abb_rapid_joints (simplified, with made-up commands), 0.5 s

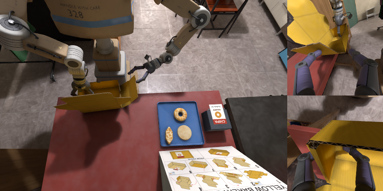R joints 93 -8 -122 86 -69 -12 91, 409 -99 24, 30 -17 -94, -4 98 -19, 43, tips 0 -31 146, 0 28 146. L joints 42 71 -109 111 30 26 114, 307 199 89, 45 -87 -17, -85 -37 -36, 74, tips 0 45 146, 0 -45 146. Torso joints 568. Base. Camera 713 211 800, -37 6 -93, 5 100 5
T_ROB_R: MoveAbsJ [92.6,-7.7,-121.9,85.7,-69.2,-12.3,90.6], v10, fine, tool0;
T_ROB_R: g_MoveTo 42.7;
T_ROB_R: Set_thumb [0.0,-30.9,146.3];
T_ROB_R: Set_index [0.0,28.4,146.2];
T_ROB_L: MoveAbsJ [41.9,70.7,-109.5,110.5,29.7,26.0,114.0], v10, fine, tool0;
T_ROB_L: g_MoveTo 73.6;
T_ROB_L: Set_thumb [0.0,45.1,146.1];
T_ROB_L: Set_index [0.0,-45.1,146.2];
Set_torso [568.2];
Set_base [0.0,0.0,0.0];

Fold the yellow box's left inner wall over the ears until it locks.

T_ROB_R: MoveAbsJ [91.8,-8.5,-122.5,84.4,-69.1,-12.2,90.3], v20, fine, tool0;
T_ROB_R: g_MoveTo 68.4;
T_ROB_R: Set_thumb [0.0,-30.7,146.2];
T_ROB_R: Set_index [0.0,53.5,148.3];
T_ROB_L: MoveAbsJ [54.1,62.9,-110.9,110.9,18.5,20.3,99.2], v150, fine, tool0;
T_ROB_L: g_MoveTo 78.9;
T_ROB_L: Set_thumb [0.0,46.5,146.1];
T_ROB_L: Set_index [0.0,-48.1,146.7];
